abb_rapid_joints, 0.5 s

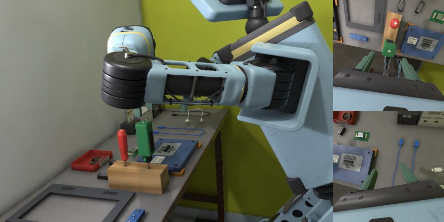R joints 83 74 -62 131 63 -64 -145, 472 -287 140, 50 22 -84, 40 -91 0, 64. L joints 128 44 -82 117 -77 100 75, 430 178 269, 2 1 -100, 1 -100 -1, 75. Torso joints 407. Base. Camera 7 1003 520, 38 -89 -27, -93 -37 -9
T_ROB_R: MoveAbsJ [83.1,74.5,-62.0,131.4,62.7,-64.3,-145.5], vmax, fine, tool0;
T_ROB_R: g_MoveTo 63.7;
T_ROB_L: MoveAbsJ [128.3,43.5,-82.3,116.5,-76.6,100.2,75.4], vmax, fine, tool0;
T_ROB_L: g_MoveTo 74.8;
Set_torso [406.9];
Set_base [0.0,0.0,0.0];

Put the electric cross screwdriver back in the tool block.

T_ROB_R: MoveAbsJ [83.2,74.5,-62.0,131.3,62.7,-64.3,-145.5], vmax, fine, tool0;
T_ROB_L: MoveAbsJ [132.4,48.8,-78.0,138.4,-82.4,97.6,86.6], vmax, fine, tool0;
